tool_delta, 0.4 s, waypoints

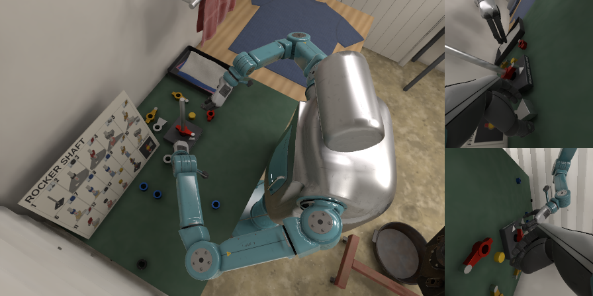R 39 919 636, -56 81 17, -30 0 -95, 5, tips 15 37 124, 21 57 125, 5 57 125. L -66 980 415, -27 96 0, 0 0 -100, 54, tips 15 -12 124, 21 -82 125, 4 -81 125. Base. Camera 1012, 10 90 43, 99 -11 0

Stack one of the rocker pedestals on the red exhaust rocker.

R500500500500500500499t500500500m500500500 L504499512500500500501t500500500i500501500m500500500 B500500500
